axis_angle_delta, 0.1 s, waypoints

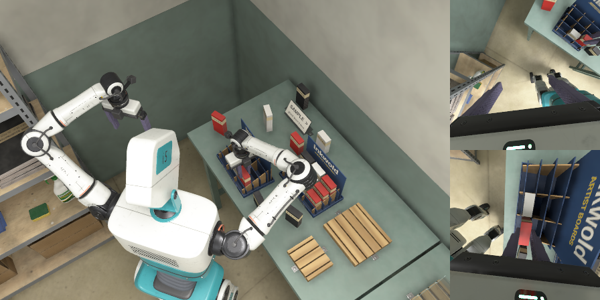R 445 -124 113, 1 0 -100, 75 -67 1, 27. L 347 269 412, 0 0 -100, 0 -100 0, 128. Base. Camera -379 -468 1716, 48 24 -84, 33 -94 -8

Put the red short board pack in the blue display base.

right position: 0.0 0.1 -1.9; rotation: -0.46 0.20 -0.87 0.7; gripper: 0.0
left position: 0.1 -0.1 0.0
